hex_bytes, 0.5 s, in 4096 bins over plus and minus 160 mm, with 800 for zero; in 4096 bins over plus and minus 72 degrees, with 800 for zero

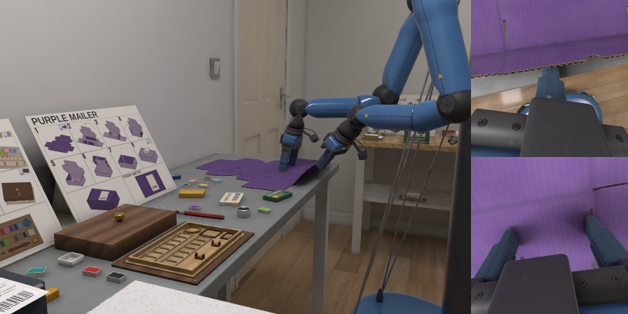R 203 344 1636, -17 98 8, 45 0 89, 94. L 296 307 1454, -43 79 44, 72 0 69, 0. Base. Camera 361, 0 19 98, 100 0 0

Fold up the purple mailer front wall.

800800800800800800000B277449E6800800800FCE800800800
